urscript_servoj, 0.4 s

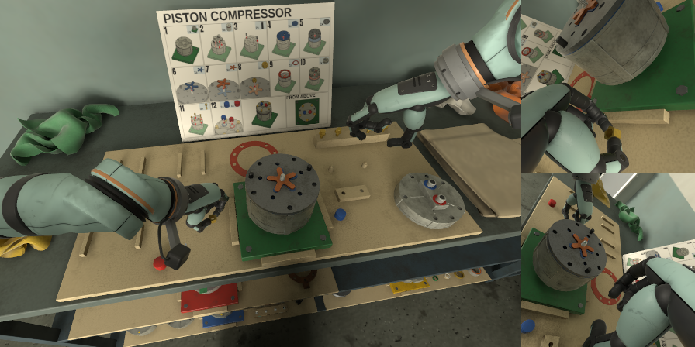R joints 97 87 -65 116 138 -69 -2, 473 -183 199, 0 0 -100, 34 94 0, 18, tips 14 18 90, 14 61 91, 5 37 63. L joints 71 61 -57 139 77 -89 82, 421 83 59, 0 0 -100, -80 61 0, 3, tips 15 -27 90, 15 -49 92, 5 -37 54. Torso joints 155. Base. Head -1 37. Camera 206 -1 460, 63 -1 -78, -2 -100 0
servoj([1.6862, 1.5236, -1.1383, 2.0262, 2.4089, -1.2089, -0.0325]) # right
rq_move(197) # right
set_thumb([0.014, 0.018, 0.090]) # right
set_index([0.014, 0.061, 0.091]) # right
set_middle([0.005, 0.037, 0.063]) # right
servoj([1.2444, 1.0634, -0.9921, 2.4239, 1.3456, -1.5480, 1.4319]) # left
rq_move(246) # left
set_thumb([0.015, -0.027, 0.090]) # left
set_index([0.015, -0.049, 0.092]) # left
set_middle([0.005, -0.037, 0.054]) # left
set_torso([0.155])
set_base([0.000, 0.000, 0.0000])
set_head([-0.0167, 0.6456])

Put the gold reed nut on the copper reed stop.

servoj([1.6850, 1.5247, -1.1381, 2.0263, 2.4095, -1.2080, -0.0345]) # right
servoj([1.7072, 0.9254, -1.0983, 2.3471, 1.7238, -1.9356, 2.1140]) # left
rq_move(255) # left
set_thumb([0.016, -0.034, 0.088]) # left
set_index([0.016, -0.043, 0.089]) # left
set_middle([0.005, -0.038, 0.053]) # left
set_base([0.000, 0.000, 0.0001])
